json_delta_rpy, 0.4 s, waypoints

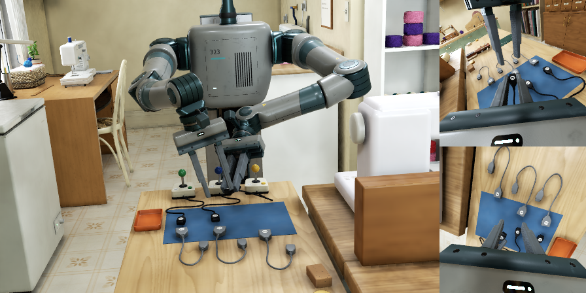R 819 -90 112, 1 24 -97, 12 -96 -24, 48. L 752 -58 89, 84 -29 -47, -41 -89 -19, 21. Camera 2078 -112 587, -96 2 -28, 4 100 -6

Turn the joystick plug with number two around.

{"right": {"position": {"x": -55.3, "y": 8.6, "z": 59.1}, "rotation": {"roll": 23.1, "pitch": -4.1, "yaw": 22.0}, "grip": 0.24}, "left": {"position": {"x": -39.5, "y": 26.7, "z": 42.4}, "rotation": {"roll": 7.7, "pitch": -10.8, "yaw": -13.4}, "grip": 0.00}}
